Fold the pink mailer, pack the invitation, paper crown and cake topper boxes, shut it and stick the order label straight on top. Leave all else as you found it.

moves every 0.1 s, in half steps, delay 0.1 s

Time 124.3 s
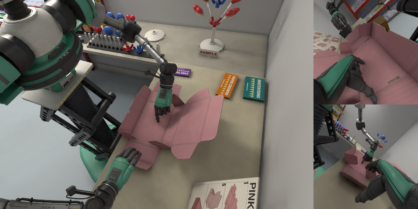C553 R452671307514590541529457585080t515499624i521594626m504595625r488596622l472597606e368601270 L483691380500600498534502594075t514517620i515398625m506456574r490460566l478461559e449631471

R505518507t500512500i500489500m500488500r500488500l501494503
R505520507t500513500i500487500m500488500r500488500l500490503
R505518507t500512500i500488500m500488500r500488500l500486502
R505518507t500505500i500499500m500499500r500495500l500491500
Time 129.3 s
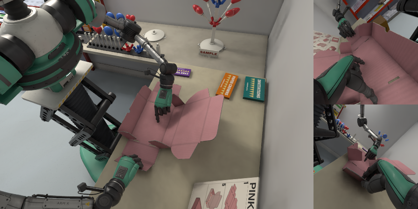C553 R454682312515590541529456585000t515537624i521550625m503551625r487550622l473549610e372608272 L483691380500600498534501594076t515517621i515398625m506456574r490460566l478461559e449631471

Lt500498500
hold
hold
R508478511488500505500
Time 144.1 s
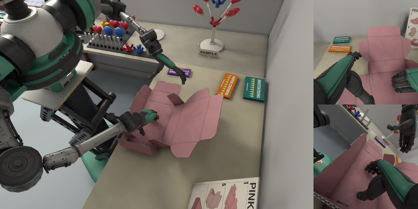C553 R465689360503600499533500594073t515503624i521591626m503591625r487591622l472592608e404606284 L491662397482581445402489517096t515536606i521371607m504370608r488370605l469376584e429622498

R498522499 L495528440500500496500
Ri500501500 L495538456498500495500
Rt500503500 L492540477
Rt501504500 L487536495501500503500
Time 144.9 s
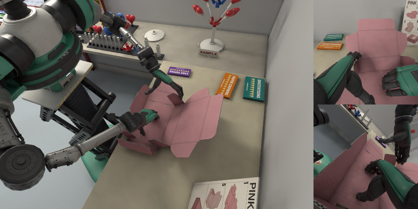C553 R466689361504600499533499594075t515501624i521590625m504591625r487591622l472592608e404606284 L486673387481582445402489517096t515536606i521371607m504370608r488369605l469376584e427631491

Ri500502500 L477504508499500497500
Rm500499500 L477502508
Rt500507501 L476504510499500497500m499500500
Ri500502500 L477504508r500501500
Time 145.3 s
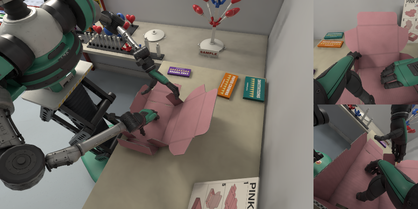C553 R466689361504600499533500594075t515501624i521590625m504591625r487591622l472592608e404606284 L481673388483582445402490517096t515536606i521371607m505370608r488369604l469376584e423630494

Rt501508501 L477508508
L477508508r500501500
Ri500502500 L477510508
Rt501508500 L479510509500500504500m498500501
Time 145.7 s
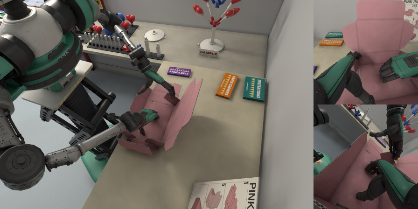C553 R466689361504600499533500594074t515501624i521590625m504591625r487591622l472592608e405606285 L476674390483582445402491517096t515536606i521371607m505369608r487368603l469376584e419628496

Rt501509500 L480512507501500507500r500502501
Ri500502500m499499501 L480514507502500508500r500502502
L484514507502500508500m497501500
Lr501503503
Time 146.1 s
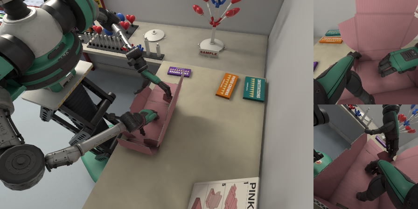C553 R466689361504600499533500594074t515501624i521591625m504591625r487591622l472592608e404606284 L471676392482582445402489517096t515536606i521371607m506370609r486367603l469376584e417627498

Rt501510501 Lm496500500
L503506499m495499500r502504503
Ri501502500
Lr503504503
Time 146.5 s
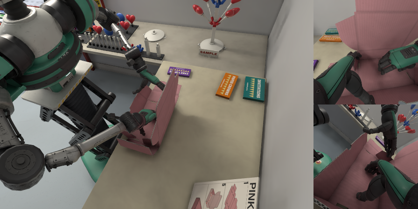C553 R465689361504600499533500594074t515501624i521591625m504591625r487591622l472592608e404606284 L471676392481582446402489517096t515536606i521371607m506371609r486368604l469376584e416627498

Rt501511501 L495510502498500499500m494498499
L489514503497500494500r503505503
L489518503496500486500
L495518502496500482500m494497498e466508499
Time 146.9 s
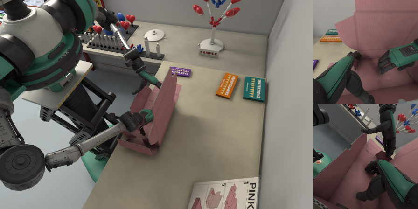C553 R466689361504600499533500594074t515502624i521591625m504591625r487591622l472592608e404606284 L469677392485582445402493517096t515536606i521371607m505371609r486368604l469376584e412627498

Rt501512500 L498518499496498482500r504506503
Rm499498500 L500516500497498485500m494498498
L502510501498498492500
Lr505506503
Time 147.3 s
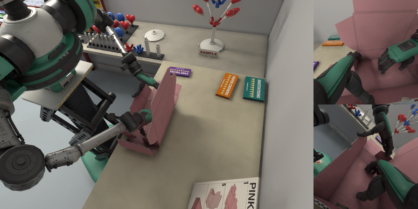C553 R466689361504600499533500594073t515503624i521591625m504591625r487591622l472592608e405606284 L469680392495582443402506518096t515537606i521371607m504370608r486368604l469376584e406629498

Rt501510501 L502504501
Ri500501500 Lm494498498
Rt500507501 Lt499499501r505506504
Ri500501500
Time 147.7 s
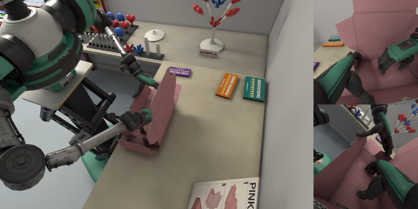C553 R466689361504600498533501594068t516507625i522591625m503590625r487591622l472592608e405606285 L469680392495582443402506518096t516537605i521371607m504370608r486368603l469376584e406629498

Rt500504500
Rt500503500m501500500 Lt499497503i500503502m497502502r503507505l501503504
Rt500501500 L506500501t499491508i500508507m499508507r502510508l502508508
Rt500501501m501501501 L511498501t499488510i500511510m499512510r501513511l502511511
Rt500500501i499501500 L512496502501498503500t499490508i500510508m499513509r501513510l501505505
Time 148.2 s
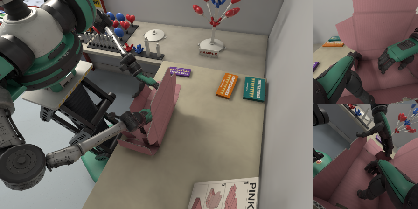C553 R466689361504600498533500594067t515508624i522591625m504589625r487591622l472592608e405606285 L469680392495582443402506518096t517535608i521375611m505373612r487372607l471381590e407629498

Rt500499500 L515498502t498495503i500501500m499501499r501506504l501500500
Rt500498500i499500500m500502500 L516500500501500503500t498493504i500500499m499500499r501507504l500501501
Rm500503500 L516498500
Rt500497500 L518498501501500503500m498499500l500502502
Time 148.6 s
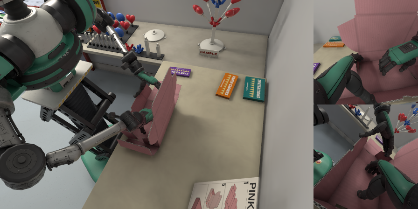C553 R466689361504600498533500594068t515507625i521592625m504589625r487591622l472592608e405606285 L471678393494582443402505517096t519532611i521380615m506381616r486378613l472385594e409628498

Rt501496500m500503500 L518498501
Ri500499500m500503500 L518500501501500503500
Rt501495500 L516500500
Rt501495500 L513502501500500504500t497497502i500501501m498499500l500501501
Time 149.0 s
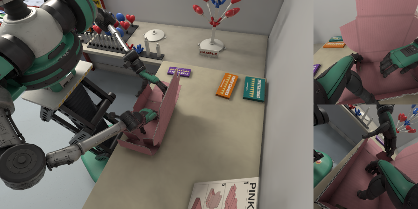C553 R466689361504600498533501594070t515506624i520591625m504591625r487591622l472592608e405606285 L473677393493582443402504517096t517528614i521381615m506382616r486380614l472386595e412628498

Rt501494500 L510502499t498496502i500503502m498500501r502505503l500502502
R497522494t501494500i501499500 Lt499496502m498501501r502506503
Rt501493500 Lt499496502i500503502m497501502r501506503l500503502
Rt501493500m500501501 Lt499495502i500503502m497501501r501506503
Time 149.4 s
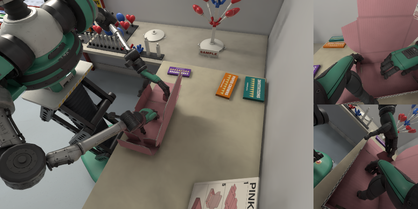C553 R466689362504600498533500594070t515505625i521590625m504592625r487591622l472592608e405606285 L474676393493582443402503517096t516525615i521383617m507384618r486382615l472388597e413628498

Rt501493500 Lt499494503i500504502m497501501l500502501
Rm500500501 Lt499493503i500504502m497502501r501505503l500501501
Rt501492499i500501500 Lt499492503i500504502m497502501r501505503l500502501
Lt499492503i500504502m497502502r501506503
